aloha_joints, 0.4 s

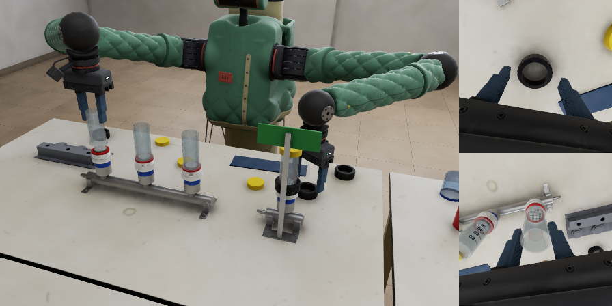R joints 107 28 -89 75 -78 102 -132, 905 -128 214, 0 0 -100, 0 -100 0, 39. L joints 113 62 -109 105 100 -88 7, 750 403 44, 0 0 -100, -57 -82 0, 75. Torso joints 417. Base. Camera 1670 494 612, -83 -28 -48, -33 95 1
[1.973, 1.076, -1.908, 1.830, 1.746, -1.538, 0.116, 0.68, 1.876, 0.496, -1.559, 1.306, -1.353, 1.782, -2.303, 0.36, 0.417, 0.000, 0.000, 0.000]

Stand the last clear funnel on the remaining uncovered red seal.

[1.972, 1.076, -1.935, 1.834, 1.738, -1.509, 0.116, 0.68, 1.857, 0.505, -1.563, 1.327, -1.364, 1.762, -2.294, 0.25, 0.416, 0.000, 0.000, 0.000]
